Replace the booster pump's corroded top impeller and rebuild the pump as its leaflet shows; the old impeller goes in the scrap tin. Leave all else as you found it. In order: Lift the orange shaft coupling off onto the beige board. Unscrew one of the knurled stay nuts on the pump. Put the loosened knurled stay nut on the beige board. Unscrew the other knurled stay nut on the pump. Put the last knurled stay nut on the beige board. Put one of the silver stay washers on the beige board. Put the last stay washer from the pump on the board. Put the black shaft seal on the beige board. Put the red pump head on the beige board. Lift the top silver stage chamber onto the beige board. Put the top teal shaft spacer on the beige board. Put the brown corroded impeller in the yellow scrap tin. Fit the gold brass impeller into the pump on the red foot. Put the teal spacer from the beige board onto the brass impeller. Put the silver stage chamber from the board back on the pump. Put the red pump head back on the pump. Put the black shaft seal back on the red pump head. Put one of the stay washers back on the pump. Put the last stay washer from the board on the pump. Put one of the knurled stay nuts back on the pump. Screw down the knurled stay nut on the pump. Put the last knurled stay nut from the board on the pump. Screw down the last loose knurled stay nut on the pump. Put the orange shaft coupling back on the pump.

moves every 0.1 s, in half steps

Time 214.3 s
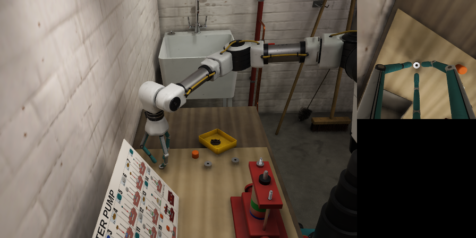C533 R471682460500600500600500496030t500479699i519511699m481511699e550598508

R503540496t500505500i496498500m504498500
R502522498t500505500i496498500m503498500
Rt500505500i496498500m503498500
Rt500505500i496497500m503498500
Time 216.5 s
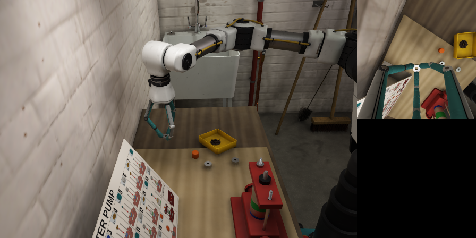C533 R480642451499600500600501496017t500486699i513508699m487508699e550577511

R570410426
R578422419
R580430413
R585440410
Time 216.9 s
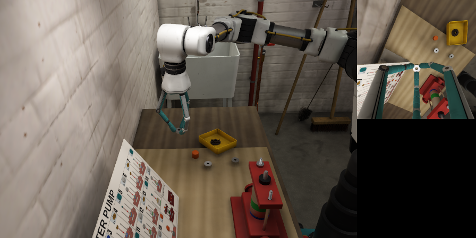C533 R493628437500600500600500496017t500486699i513508699m487508699e550570508

R585448408i493494498m506495498e499464467
R590458407e499466465
R592464405e498468459
R593474401e496476451
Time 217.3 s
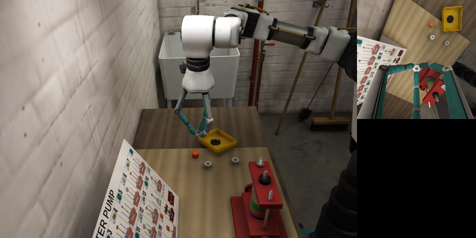C533 R508620421500600500600501496017t500486699i513508699m486508699e550563501

R593480401e496480449
R593488401e495484443
R593494401e496486439
R595502402e496490435
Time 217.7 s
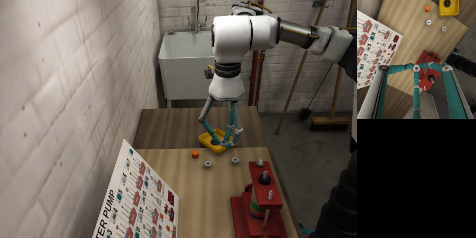C533 R524617404500600500600500496017t500486699i513508699m486508699e549560491

R593510401e497496431
R592520403e499498431
R590530405
R580544417
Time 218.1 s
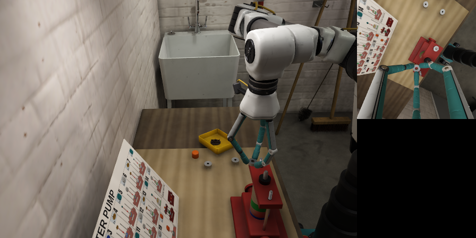C533 R540620387500600500600500496017t500486699i513508699m486508699e549558477

R565556431
R541558458
R520550479
R507530493
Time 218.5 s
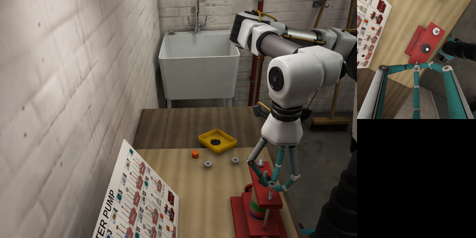C533 R549630378500600500600500496017t500486699i513508699m486508699e549563470

hold
hold
hold
R502504500
R502510500
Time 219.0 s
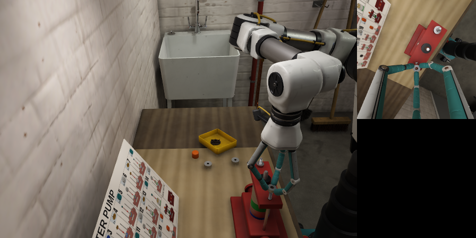C533 R549632378500600500600500496017t500486699i513508699m486508699e548564470

R502514500
R502516500
R502524498
R502530498e498510502
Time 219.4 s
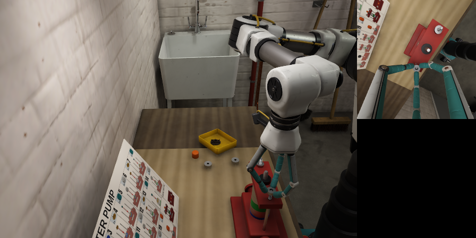C533 R549635378500600500600500496017t500486699i513508699m486508699e548566470

R502532498
R502528498
hold
hold
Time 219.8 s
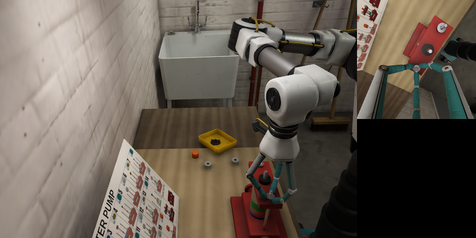C533 R549641378500600500600500496017t500486699i513508699m486508699e547567470

R502500498i492495497m506495498
hold
hold
Rt500504499i494496498m505496498
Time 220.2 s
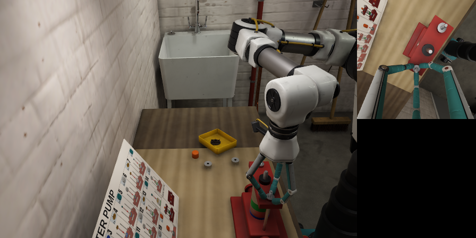C533 R549641378500600500600500496017t500486699i513508699m486507699e547568470

Rt500502499i498499499m502499499
R502496498t500499500i501500500m500501500
R502490498t500499500i502501500m499501500
R502474498t500498500i502501500m498501500
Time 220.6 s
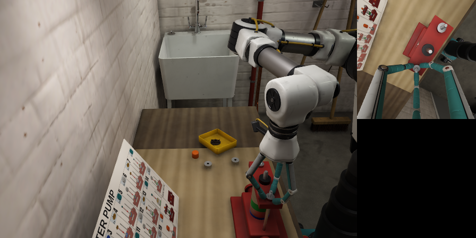C533 R549641378500600500600500496019t500485699i514508699m485508699e547567470

R500456498t500498500i502501500m498501500
R500432502t500494500i505503500m495503500
R496418512500496500500t500489500i510505500m491505500
R486424538500494500500t500490500
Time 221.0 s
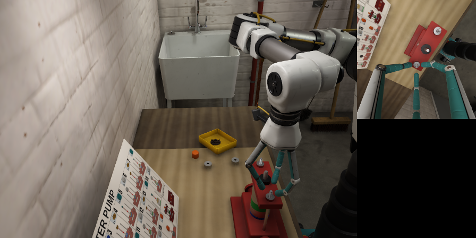C533 R549630379500600500600500497034t500477699i520512699m479512699e548563471

R475444567500490500500t500494500m495503500
R462472597500486500500i502501500e499496593
R456496614500484500500e501510611
R454516622502480500500e504522618
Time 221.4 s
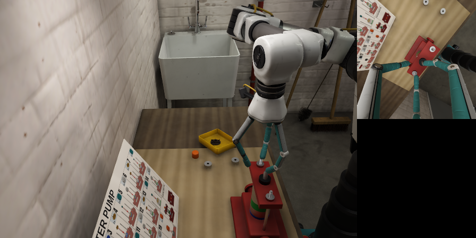C533 R544624391500600499600500503045t500471699i525514699m475514699e549561486

R454532622502480500500
R455542620502478500500
R455552616502476500500t500499500
R456556614502476500500
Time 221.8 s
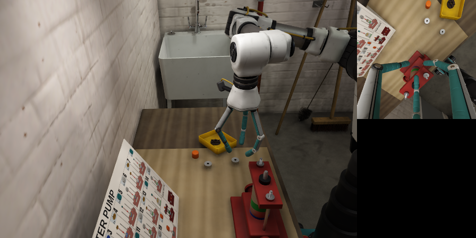C533 R534631416500600500598500517046t500471699i525515699m475514699e550568506

R456562611500476500500e525550595
R459568607500476500500e530550592
R459574605500476500500e535550588
R460578601502476500500
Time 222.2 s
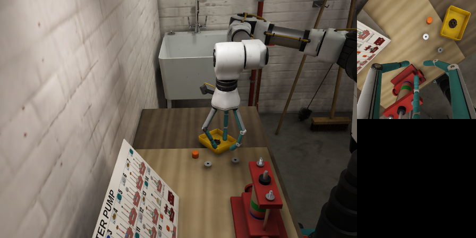C533 R526643436500600499595500532046t500470699i525515699m475514699e555577523

R463584595502478500500
R466592588502480500500
R469600580502482502500
R475608567500484502500
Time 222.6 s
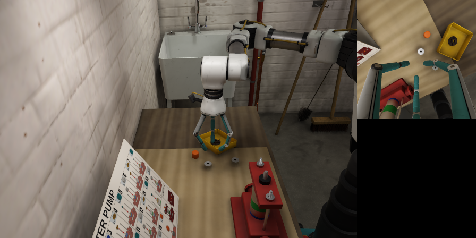C533 R519659452501600500590500544046t500470699i525515699m474514699e561587534

R482608552500486502500e524552530
R489592529500490500500
R496568512
R500538500
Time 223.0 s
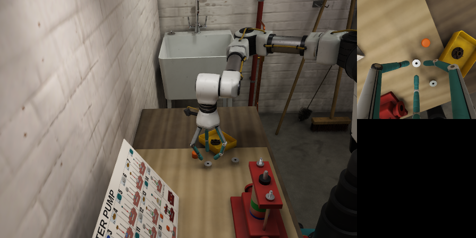C533 R517676459501600500587499550046t500470699i525515699m474515699e564595537

hold
hold
hold
R503518496t500502500i498499500m502499500
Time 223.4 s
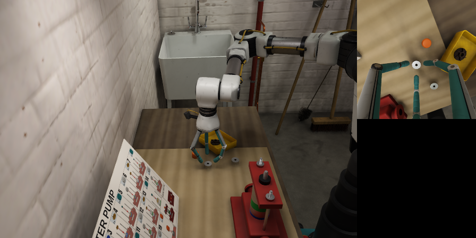C533 R517678459500600500587500550046t500470699i525515699m475514699e564596537

R503538496t500504500i496498500m504498500
R504546499i496498500
R502538498t500504500i496498500m504498500
R502522498t500504500i496498500m504498500
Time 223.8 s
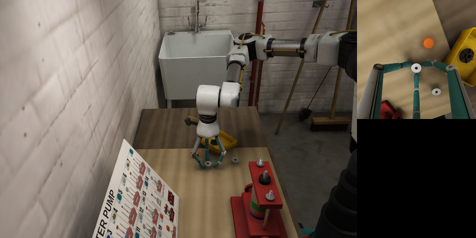C533 R517686459501600500587500550035t500476699i520512699m479512699e564600537

R502510498t500504500i496498500
Rt500504500i496498500m503498500
Rt500504500i496498500m503498500
Rt500504500i496497500m503498500
Rt500499500i500499500m499500500
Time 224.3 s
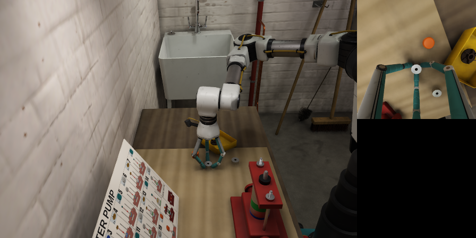C533 R517687459500600500587500550026t500480699i516510700m483510699e564601537

Rt500503499i495497498m505497498
R500496498t500507498i491495497m510495497
R500488498i491495497m509495497
R500474498i491495497
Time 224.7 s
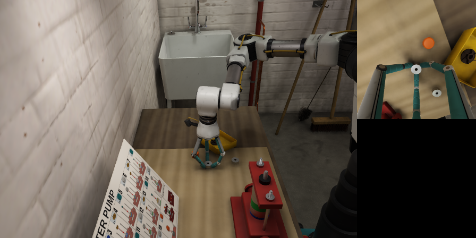C533 R517686459500600500587500550024t500481699i515509699m484510699e564601537

R503448496t500505499i493496498m507496498
R503424496500496502500t500504499m506496498
R508398489500488502500e497450504
R516384478500480500500t500505499m507496498e492438497
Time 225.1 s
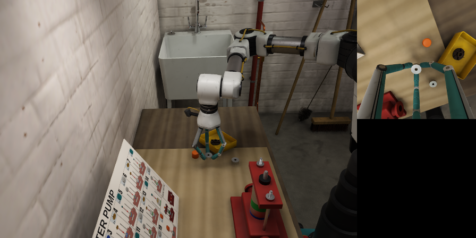C533 R517673459500600499585501553024t500481699i515509699m483509699e564595538

R526376464502472498500t500506498i492496497m508495497
R534380451502464498500t500507498i491495497m509495497
R540388439500460500500i490495497m510494497
R545394432500458500500
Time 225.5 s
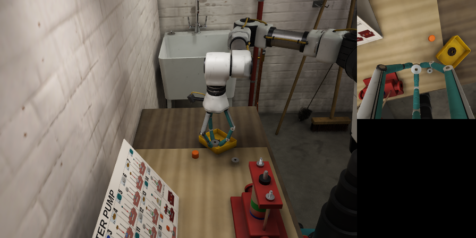C533 R523652450500600500571500570024t500481699i515509699m483509699e561584534

R552402425500454500500
R555406420500452498500e476446450
R558414414500452498500
R561420410500454498500
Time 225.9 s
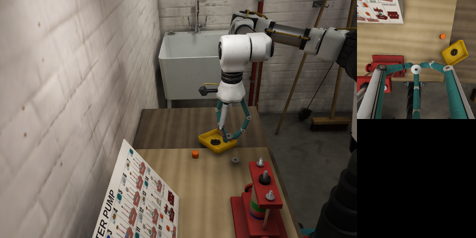C533 R532636436500600500548500588024t500481699i515509699m483509699e557575525

R563430407500456500500
R564436403500458500500
R566450401500462500500
R566466403500466500500e479470416
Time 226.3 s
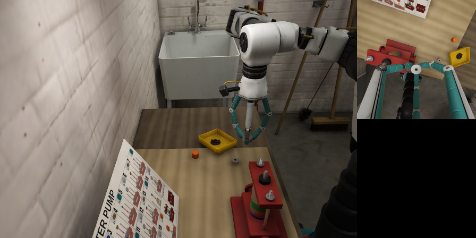C533 R543626419500600500525500597024t500481699i515509699m483509699e552568511

R556494418500474498500
R542516438500480500500
R526536464
R513540484498494500500
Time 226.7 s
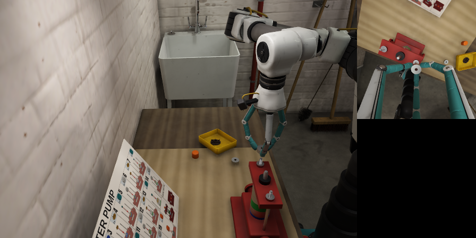C533 R550629409500600501514499599024t500481699i515509699m483509699e549567500

R505528497t500506498i492496497m508496497
Rt500504499i494497498m507496498
R502502498
hold
Rm507496498
